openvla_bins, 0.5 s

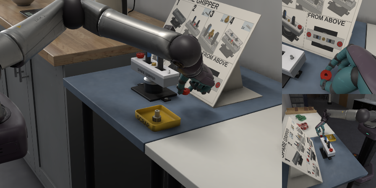R 130 -14 1340, -31 60 74, 83 -21 51, 11, tips 15 28 124, 15 63 126, 7 45 62, -10 43 56, -22 42 51. Base. Camera 577, 1 -92 -39

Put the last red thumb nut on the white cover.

102 81 156 126 110 121 0 128 128 128 128 128 128 128 128 128 128 128 128 128 128 128 128 128 128
